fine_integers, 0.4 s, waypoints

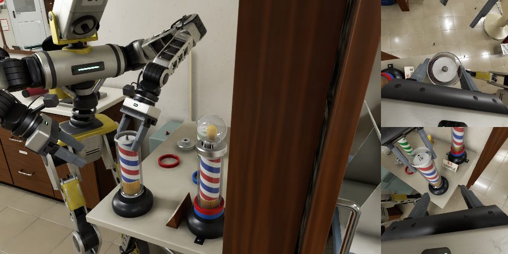R 446 -189 1037, 24 66 -71, 94 -34 1, 76. L 439 -53 1019, 6 -57 -82, -99 -11 0, 67. Base. Camera 1098 -396 1399, -68 60 -42, 66 75 0
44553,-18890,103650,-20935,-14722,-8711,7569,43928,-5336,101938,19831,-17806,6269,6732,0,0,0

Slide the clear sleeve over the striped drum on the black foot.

44553,-18891,103651,-20935,-14722,-8712,7569,43992,-5317,101939,19835,-17827,6278,9231,-3,4,1
